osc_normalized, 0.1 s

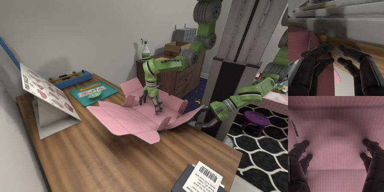R 499 -260 796, 0 0 -100, 1 100 0, 119, tips 18 -67 147, 18 67 147, -18 67 147, -18 -67 146. L 443 12 813, 49 -57 -66, 33 82 -47, 7, tips 18 11 146, 18 -11 147, -18 -11 147, -18 12 146. Base. Camera 989 162 1287, -60 -59 -54, -69 72 -1

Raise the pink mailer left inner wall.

[0.000, 0.000, 0.000, 0.000, 0.000, 0.000, -0.64, 0.000, 0.000, 0.000, 0.000, 0.000, 0.000, 0.000, 0.000, 0.000, 0.000, 0.000, 0.000, 0.015, -0.041, 0.046, 0.007, 0.109, 0.005, 0.89, 0.000, 0.000, 0.000, 0.000, 0.000, 0.000, 0.000, 0.000, 0.000, 0.000, 0.000, 0.000, 0.000, 0.000, 0.000]
